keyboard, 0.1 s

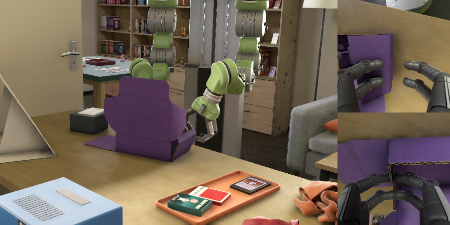R -142 479 1589, -17 92 -35, 89 -1 -45, 0, tips 18 -10 130, 18 4 129, -18 6 128, -18 -5 129. L 92 439 1471, -37 91 20, 80 42 -42, 35, tips 18 26 130, 18 -25 131, -18 -26 130, -18 26 131. Base. Camera 1283, 1 24 97, 100 -2 0

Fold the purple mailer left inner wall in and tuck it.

L> a11 f2 w6
